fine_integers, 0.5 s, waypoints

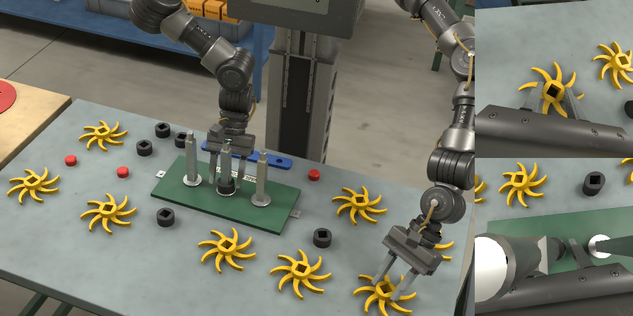R 559 -17 895, 49 5 -87, 10 -100 -1, 57. L 732 410 879, 52 -33 -79, -53 -85 0, 41. Base. Camera 1608 386 1932, -72 -25 -65, -34 94 1
55922,-1655,89516,-30036,-1429,-8002,5710,73237,40987,87913,27030,-7703,9297,4062,0,0,0

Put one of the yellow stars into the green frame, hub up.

55884,-1663,94343,-30037,-1432,-7988,5710,72049,38585,91722,26691,-8365,9184,3079,-20,0,1
